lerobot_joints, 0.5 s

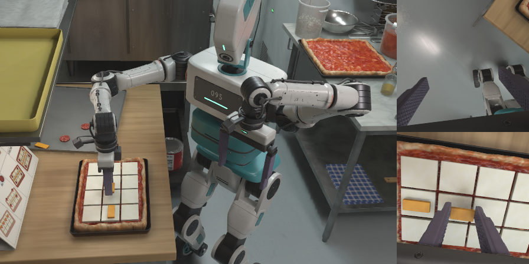R joints 86 25 -78 78 84 -100 98, 533 -129 71, -1 0 -100, -70 -71 1, 43. L joints -25 135 49 94 132 -99 36, 407 287 303, 0 0 -100, 0 -100 0, 128. Torso joints 326. Base. Camera 1241 739 1114, -65 -48 -59, -63 77 7
{"right_j1.pos": 85.9, "right_j2.pos": 24.5, "right_j3.pos": -78.0, "right_j4.pos": 78.2, "right_j5.pos": 84.3, "right_j6.pos": -99.7, "right_j7.pos": 97.6, "right_grip.pos": 34, "left_j1.pos": -25.0, "left_j2.pos": 135.3, "left_j3.pos": 48.6, "left_j4.pos": 94.3, "left_j5.pos": 131.5, "left_j6.pos": -98.6, "left_j7.pos": 36.3, "left_grip.pos": 100, "t1.pos": 326.1, "forward.pos": 0.0, "left.pos": 0.0, "turn_left.pos": 0.0}

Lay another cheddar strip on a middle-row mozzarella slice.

{"right_j1.pos": 85.2, "right_j2.pos": 21.7, "right_j3.pos": -78.4, "right_j4.pos": 74.6, "right_j5.pos": 83.0, "right_j6.pos": -98.0, "right_j7.pos": 96.1, "right_grip.pos": 33, "left_j1.pos": -25.0, "left_j2.pos": 135.3, "left_j3.pos": 48.6, "left_j4.pos": 94.3, "left_j5.pos": 131.5, "left_j6.pos": -98.6, "left_j7.pos": 36.3, "left_grip.pos": 100, "t1.pos": 326.1, "forward.pos": -0.1, "left.pos": 0.0, "turn_left.pos": 0.0}
